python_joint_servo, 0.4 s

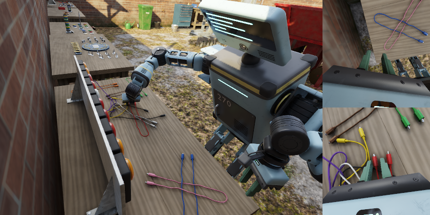R joints 107 63 -108 97 -120 92 -38, 454 -509 18, -10 -56 -82, -98 19 -1, 24. L joints 135 73 -96 129 -80 93 -150, 388 321 228, 8 -3 -100, -43 -90 -1, 32. Torso joints 421. Base. Camera 786 432 686, -44 -70 -57, -88 47 9
right.servo_j([1.861, 1.095, -1.876, 1.694, -2.102, 1.610, -0.661])
right.gripper.move(0.024)
left.servo_j([2.356, 1.282, -1.675, 2.249, -1.399, 1.619, -2.615])
left.gripper.move(0.032)
torso.move(0.421)
base.move(0.000, 0.000, 0.000)

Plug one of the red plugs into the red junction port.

right.servo_j([1.861, 1.093, -1.876, 1.689, -2.096, 1.611, -0.667])
right.gripper.move(0.000)
